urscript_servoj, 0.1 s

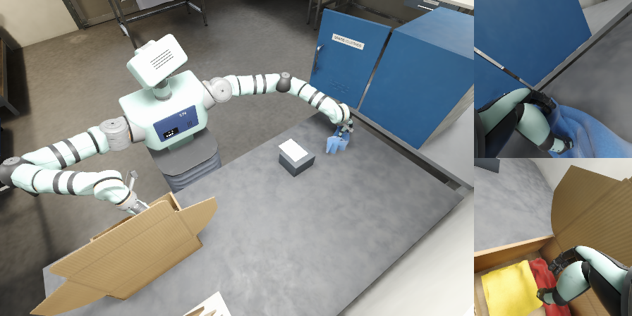R joints 101 98 -82 131 113 -71 54, 419 -252 176, -17 -4 -99, 90 39 -17, 35, tips 13 16 104, 18 63 105, 3 64 105. L joints 39 82 -36 62 81 -93 122, 457 702 19, 6 -3 -100, 14 -99 4, 55, tips 13 -6 104, 18 -73 105, 3 -73 105. Torso joints 215. Base. Camera 884 -138 925, -54 28 -79, 54 84 -7
servoj([1.7660, 1.7095, -1.4264, 2.2824, 1.9715, -1.2358, 0.9502]) # right
rq_move(145) # right
set_thumb([0.013, 0.016, 0.104]) # right
set_index([0.018, 0.063, 0.105]) # right
set_middle([0.003, 0.064, 0.105]) # right
servoj([0.6836, 1.4307, -0.6359, 1.0893, 1.4155, -1.6146, 2.1261]) # left
rq_move(80) # left
set_thumb([0.013, -0.006, 0.104]) # left
set_index([0.018, -0.073, 0.105]) # left
set_middle([0.003, -0.073, 0.105]) # left
set_torso([0.215])
set_base([0.000, 0.000, 0.0000])

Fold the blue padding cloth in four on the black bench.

rq_move(143) # right
set_thumb([0.013, 0.015, 0.105]) # right
set_index([0.018, 0.063, 0.106]) # right
servoj([0.6843, 1.4293, -0.6360, 1.0855, 1.4136, -1.6121, 2.1235]) # left
rq_move(95) # left
set_thumb([0.013, -0.009, 0.104]) # left
set_index([0.018, -0.071, 0.105]) # left
set_middle([0.003, -0.071, 0.105]) # left
